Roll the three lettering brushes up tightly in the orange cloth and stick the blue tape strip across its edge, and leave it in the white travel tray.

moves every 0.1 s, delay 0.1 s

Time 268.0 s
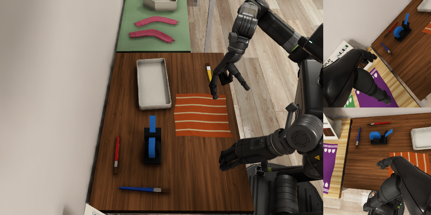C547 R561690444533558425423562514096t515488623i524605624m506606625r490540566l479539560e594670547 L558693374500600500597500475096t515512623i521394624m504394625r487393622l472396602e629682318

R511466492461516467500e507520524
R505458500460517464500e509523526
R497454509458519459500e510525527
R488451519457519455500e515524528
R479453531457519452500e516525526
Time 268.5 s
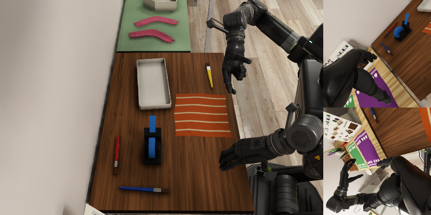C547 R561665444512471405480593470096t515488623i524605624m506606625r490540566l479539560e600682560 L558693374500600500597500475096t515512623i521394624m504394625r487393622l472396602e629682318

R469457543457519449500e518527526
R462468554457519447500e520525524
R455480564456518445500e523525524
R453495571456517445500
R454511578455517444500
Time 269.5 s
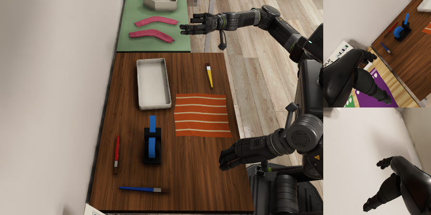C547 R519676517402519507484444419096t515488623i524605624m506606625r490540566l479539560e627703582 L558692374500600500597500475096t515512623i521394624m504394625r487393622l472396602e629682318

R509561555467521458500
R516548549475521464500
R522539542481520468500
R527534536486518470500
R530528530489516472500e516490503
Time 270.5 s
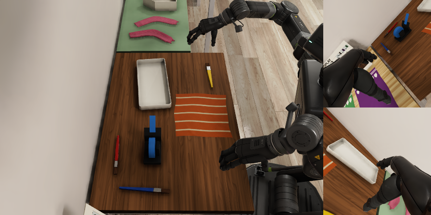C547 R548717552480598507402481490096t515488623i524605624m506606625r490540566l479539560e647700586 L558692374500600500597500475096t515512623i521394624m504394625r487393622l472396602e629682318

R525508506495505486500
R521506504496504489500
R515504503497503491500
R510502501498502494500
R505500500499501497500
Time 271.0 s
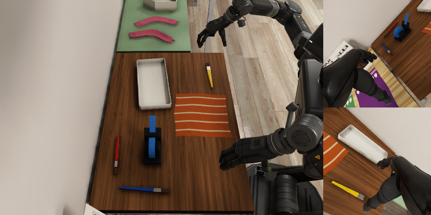C547 R559720554499600501400499498096t515488623i524605624m506606625r490540566l479539560e650700586 L558692374500600500597500475096t515512623i521394624m504394625r487393622l472396602e629682318

hold
hold
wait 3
Li501500500r500505501
Lm501500500r500528499l501515506
Li502500500m502500500r501560478l505546502
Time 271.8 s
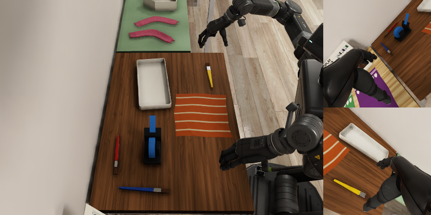C547 R560720554500600500400500498096t515488623i524605624m506606625r490540566l479539560e650700586 L558692374500600500597500475096t515512623i522395624m504394625r487401623l472398604e629682318

Lr502560452l507564478
Lr504536447l506549454
Ll503521458
Ll500500478
Ll500498493
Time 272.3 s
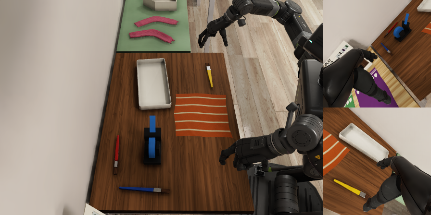C547 R560720554500600500400500498096t515488623i524605624m506606625r490540566l479539560e650700586 L558692374500600500597500475096t515512623i523394624m506394625r490460567l478462563e629682318

Lr500500499
L498500499501501500500l501500498
L495500497502503499500
L491501493504505498500
L487503491506507497500l500500499
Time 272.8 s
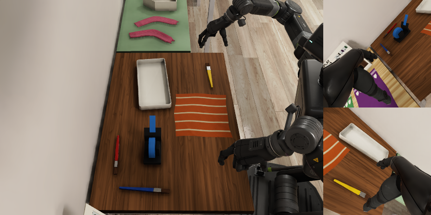C547 R560720554500600500400500498096t515488623i524605624m506606625r490540566l479539560e650700586 L556693373501600503596500471096t515512623i523394624m506394625r490460566l479461560e627684317

L482505489507509497500
L478508488508512497500e477525496
L473512489509514497500e470528498
Re502497500 L468516492510517498500e466527501
L464521496509519498500e462525504
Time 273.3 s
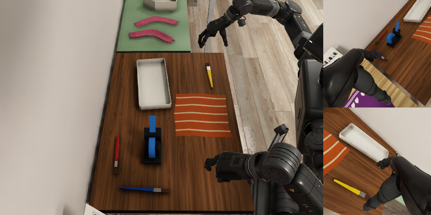C547 R560720554500600500400500498096t515488623i524605624m506606625r490540566l479539560e650699586 L544698367510598518586501450096t515512623i523394624m506394625r490460566l478461560e614697316

L462524502508521499500
L459527508508523500500e453522512
L457528515506524501500e451516517
L457527522504524503500e452510522
L459525527502524504500e450504527
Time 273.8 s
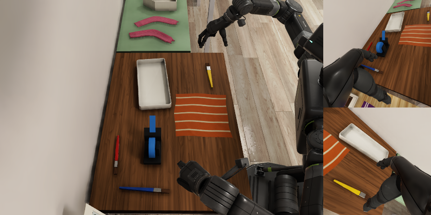C547 R559720553500600501400500498096t515488623i524605624m506606625r490540566l479539560e650699586 L522712373519595525558509419096t515512623i523394624m506394625r490460566l478461560e589707324

L461524530501524505500e453498530
L464519531499523507500e458491532
L468514530497521508500e462486533
L472509528496519509500e467484533
L475505524495517509500e471482533
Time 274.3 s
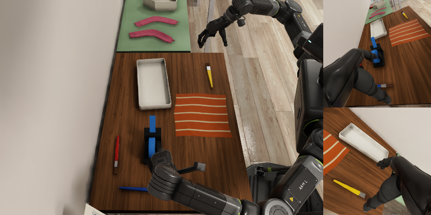C547 R559720554500600501400500498096t515488623i524605624m506606625r490540566l479539560e650699586 L503722388516598515519511403096t515512623i523394624m506394625r490460566l478461560e567702342

L479500520495515509500e478481530
L482497516494513509500e482481528
L485495512494511509500e486483524
L488493509495509508500e490484520
L491493506497506506500e493489515
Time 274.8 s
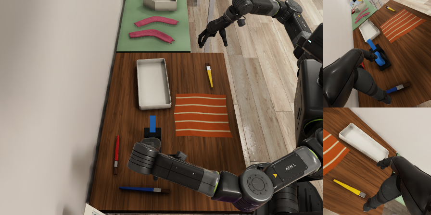C547 R559720554500600500400500498096t515488623i524605624m506606625r490540566l479539560e651699586 L492722396503600502495502400096t515512623i523394624m506394625r490460566l478461560e558693355

L495494504498504504500e496492510
hold
L500498500
hold
hold
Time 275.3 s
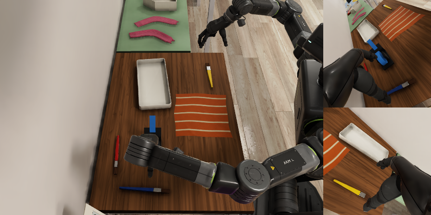C547 R559720554500600500400500498096t515488623i524605624m506606625r490540566l479539560e651699586 L490720397500600500492500400096t515512623i523394624m506394625r490460566l478461560e557691358

hold
hold
hold
L502499499
L503498499
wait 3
R501508500t500505501i500492501m500495500 L498508499t500495501i501508501m500505500
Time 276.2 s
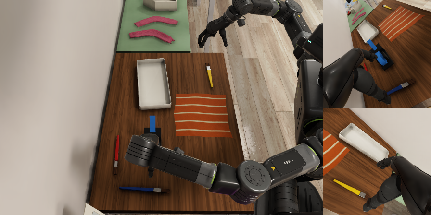C547 R559720554500600500400500498096t515488623i524605624m506606625r490540566l479539560e651699586 L491720397500600500492500400096t515512623i523394624m506394625r490460566l478461560e557691357

R501517500t500510501i500486501m500489500 L496517498t500490501i501514501m500511500
R501522500t500511501i500486501m500488500 L495522498t500489501i500514501m500512500
R501521499t500513500i500489500m500488500 L495521498t500487500i500512500m500512500
R502520499t500512500i500489500m500488500 L496521498t500488500i500512500m500512500
R502520500499500500500t500513500i500489500m500488500 L496520498t500487500i500511500m500512500
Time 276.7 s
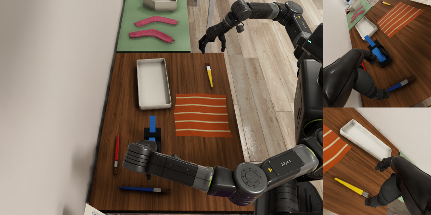C547 R559730554500600500400500498073t515502624i524588626m506592625r490540566l479539560e653702587 L488730396500600500492500400073t515498624i524412626m506408625r490460566l478461560e556696358

R501521500t500514500i500489500m500488500 L495521498t500486500i500511500m500512500
R501521500t500512500i500495500m500488500 L495521498499500500500t500488500i500505500m500512500
R501521500t500504500i500495500m500495500 L495521498t500496500i500505500m500505500
R501520500t500502500i500496500m500495500 L496520498t500498500i500503500m500505500
R501521499t500498500i500499500m500499500 L496520498t500501500i500501500m500501500e497506506
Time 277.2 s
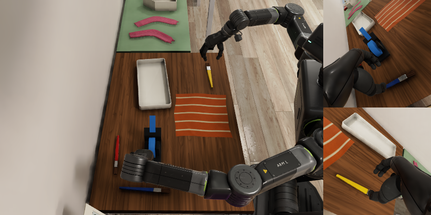C547 R560742554500600499400500498044t515517624i524576626m506576625r490540566l479539560e655704587 L485741395500600500492500400044t515483624i524424626m506424625r490460566l478461560e554701361

R501521499t500508499i499496499m500495499r500500499l500500499 L496521498t500492499i500504499m500505499r500500499l501500499
R501520500t500501500i500499500m500499500r499500500 L495521498t500499500i500501500m500501500r500499500l501500500
R501521500t500505499i500496499m500497499r500500499 L495522498t500495499i500503499m500503499
R501521500t500499500i500501500m500501500r500500501 L495520498t500501500i500499500m500499500r500500501
R501519500i500501500r500501500l500500501 L496519498
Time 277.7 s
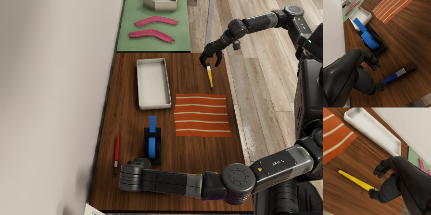C547 R559753554500600500400500498036t515521624i524572625m506573625r490540566l479539559e656707587 L482753394500600500492500400036t515479624i524428625m506428625r490459566l479461559e552706365

R501511499 L498511499
R501503499
Lr500500499
Rr500499500
R501499500
hold
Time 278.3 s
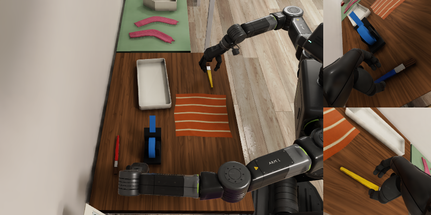C547 R560758554500600499400500498038t515520624i524573625m506574625r490540566l478539560e656707587 L481758394500600500492500400038t515480624i524427625m506427625r490460566l479461560e551707367

hold
R501498500
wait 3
R501500500 L501501500
R501502500 L501503500
R501504500 L501504500
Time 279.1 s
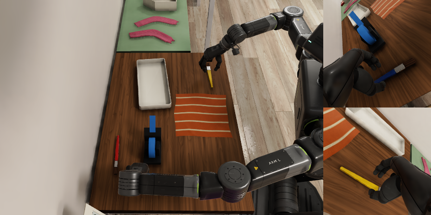C547 R560758554500600499400500498038t515520624i524573625m506574625r490540566l478539560e656707587 L481758394500600500492500400038t515480624i524427625m506427625r490460566l479461560e551708367

R500504499 L501504500
R500504499 L501504500
R501505499 L501505500
R501505500500501500500 L501505500
R501505500 L501504500500501501500
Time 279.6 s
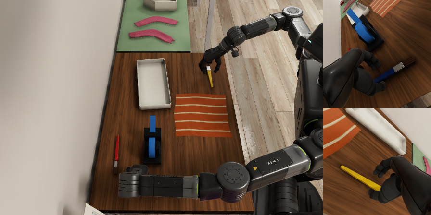C547 R560761554500600499400500498038t515520624i524573625m506574625r490540566l478539560e656708587 L481761394500600500492500400038t515480624i524427625m506427625r490460566l479461560e551709368

R501504500 L501504500
R501504499 L502504500
R500504499 L502504500
R500505499 L501504499
R501505500 L501505499
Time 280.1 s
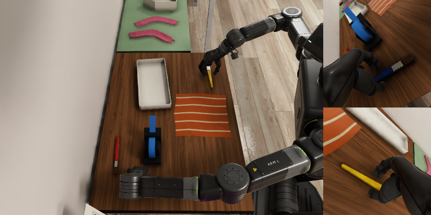C547 R559764554500600499400500499038t515520624i524573625m506574625r490540566l478539560e656708587 L481764394500600500491499400038t515480624i524427625m506427625r490460566l479461560e551711368

R501504500 L501505500
R500504500 L501504500
R501499500 L501499500
hold
hold
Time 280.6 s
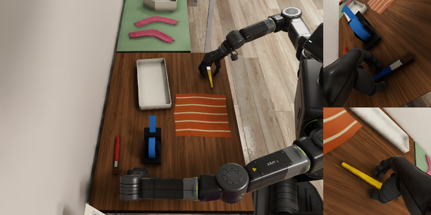C547 R560765554500600499400500499038t515520624i524573625m506574625r490540566l478539560e656709587 L481765394500600500491500400038t515480624i524427625m506427625r490460566l479461560e551711368

Li500499501
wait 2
Li500501500
R500499499t500504500i500496500m500496500 Lt500496501i500506500m500504501
hold
Ri500495500m500496500 Lt500496500i500506499m500504500
Rt500503500i500495500m500496500 Lt500495500i500507500m501506500
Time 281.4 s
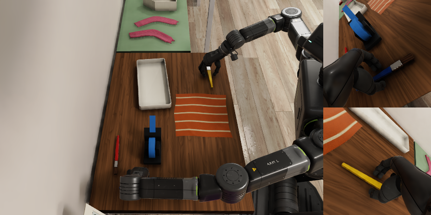C547 R559765554500600499400500499032t515523624i524570625m506570625r490540566l478539560e656709587 L481765394500600500491500400031t515477625i524431626m506430626r490460566l479461560e551711368

Rt500503500m500496500 Lt500494500i500506500
Ri500495500m500496500 Lm500505500
Rt500503500i500495500m500496500 Lt500494500i500506500m500506500
Rt500503500i500495500m500496500 Lt500494500i500506500m500506500
Rt500503500i500495500m500496500 Lt500493500i500506500m500506500
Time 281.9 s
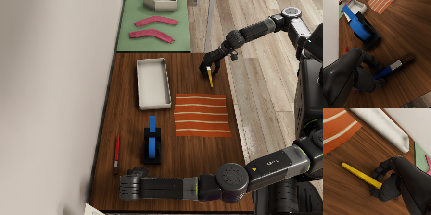C547 R559765554500600499400500499022t515527624i524563625m506565625r490540566l478539560e656709587 L481765394500600499491499400018t515471625i524440626m506438626r490460566l479461560e551711368

Rt500503500i500495500m500496500 Lt500493499i500507499m500506499
Rt500503500i500495500m500496500 Lt500498499i500502499m500506499
Rt499504500i500495500m500496500 Lt500498499m500505500
Rt499499500i500500499m500496500 Lt500492498i499504499m500501499
Rt500503499i500498499m500500499l501500499 Lt501486496i498507498m499502498r500500498l500500498
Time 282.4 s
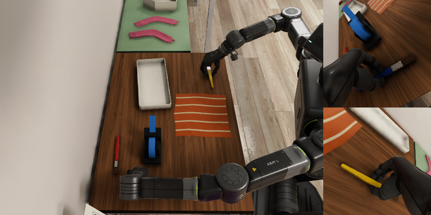C547 R559765554500600499400500499014t515529625i524558626m506559625r490540566l478539560e656709587 L481765394500600499491499400011t515470625i524443625m507444626r490460566l479461560e551711368

Rt501509497i499496498m500498498r500501498l501500498 Lt501480494i498509497m499505496r500500497
Rt502515496i499493498m500496498r500500497l501500497 Ll500500497
Rt501515496i498492498m500494498r500500497 Lt502483495m500507497r500500497
Rt501513497r500500497l500500497 Lr500500497l501499498
Ri498492497r500500497 Lr500500497l501499498
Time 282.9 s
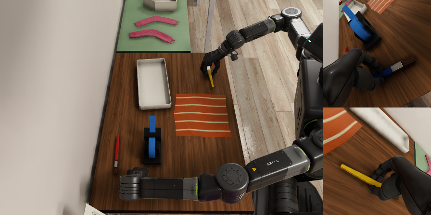C547 R559765554500600499400500499012t515531624i524557626m506559625r490540563l479539557e656709587 L481765394500600500491499400009t514467625i524444626m506443625r490460562l479461556e551711368

Rr500500497l500500498
Rr500500497l501501498 Lr500500497l500500498
hold
Rt502514496r500501497l500501498 Lt503483495r500499497l500500498
R501488500 L503489500
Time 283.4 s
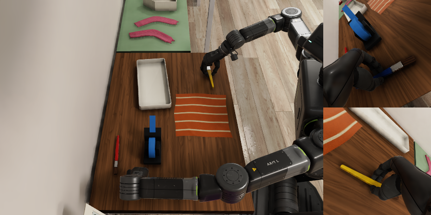C547 R559765554500600499400500499012t515530624i523557625m506559625r490540559l479540554e656709587 L481765394500600500491499400009t514467625i524444626m507443625r491460559l479460553e551711368

R501472499l500500498 L506472501
R501470499 L512468502501497500500r499499499l500499499
R501484499r500501499l500501498 L520481505501493500500
R501495500 L525492506500490500500
L527495508500489500500r500499499l500499499
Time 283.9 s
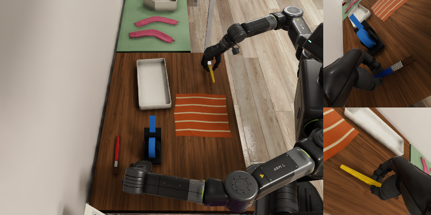C547 R560756553500600499400500499012t515531624i523557625m506559625r490541557l478541551e656707587 L487756396499600500497500400009t515467625i524444626m507443625r490459557l478459552e559707353

Rr499501499 L534496510500487500500e528495462
L542497513501484500500e534494460
R501498500 L549496515501482500500
L551496516501482499500
R500498500 L551496519501481499500
